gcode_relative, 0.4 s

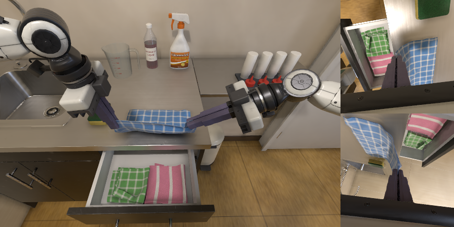R 444 -62 1028, 3 85 -53, -100 -1 -8, 2. L 446 163 1025, 11 -14 -98, 99 1 11, 2. Base. Head 0 46. Camera 151 0 1371, 70 0 -72, 0 -100 0

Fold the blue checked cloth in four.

T1 G91 G1 X-2.8 Y-0.2 Z-1.6 A0.1 B0.4 C-0.1 S0.0
T2 G91 G1 X-2.5 Y0.8 Z-1.7 A0.0 B0.5 C-0.5 S0.0
